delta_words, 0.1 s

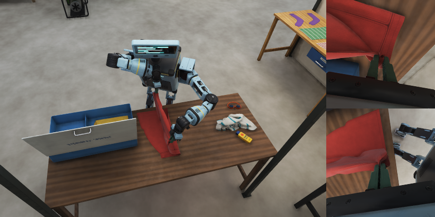R -21 1223 1251, 1 100 -1, -25 1 97, 2. L 94 1332 862, -32 94 -6, 24 2 -97, 12. Base. Camera 1488, 2 75 66, 100 -3 0

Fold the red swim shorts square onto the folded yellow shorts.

R left 12 down 7 near 2 tipaway 0 close 1 L left 1 down 3 near 3 tipright 2 close 5 B500500500
